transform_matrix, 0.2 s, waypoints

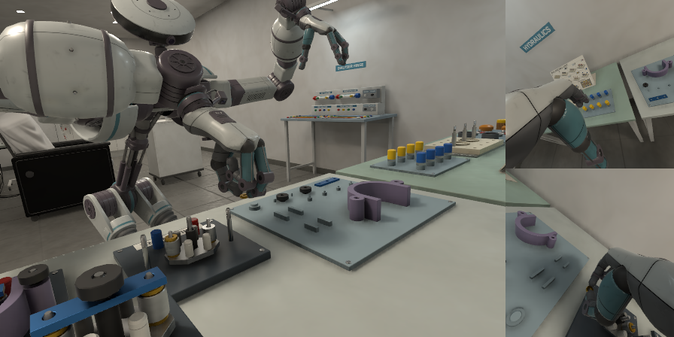R 638 -270 71, 6 0 -100, 98 -19 6, 3, tips 24 41 133, 27 73 135, 9 56 79. L 539 380 347, 0 0 -100, -100 0 0, 119, tips 22 14 152, 30 -130 154, 6 -130 154. Camera 941 -677 241, -55 80 -23, 83 55 -7
right matrix: 0.187 0.980 0.062 0.638 0.982 -0.187 0.000 -0.270 0.012 0.061 -0.998 0.071; gripper: 0.003; thumb: 0.024 0.041 0.133; index: 0.027 0.073 0.135; middle: 0.009 0.056 0.079
left matrix: 0.000 -1.000 0.002 0.539 -1.000 0.000 -0.001 0.380 0.001 -0.002 -1.000 0.347; gripper: 0.119; thumb: 0.022 0.014 0.152; index: 0.030 -0.130 0.154; middle: 0.006 -0.130 0.154

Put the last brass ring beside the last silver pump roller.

right matrix: 0.280 0.958 0.059 0.625 0.960 -0.280 -0.014 -0.323 0.003 0.061 -0.998 0.075; gripper: 0.000; thumb: 0.025 0.046 0.131; index: 0.028 0.069 0.133
left matrix: 0.000 -1.000 0.001 0.539 -1.000 0.000 0.001 0.380 -0.001 -0.001 -1.000 0.347
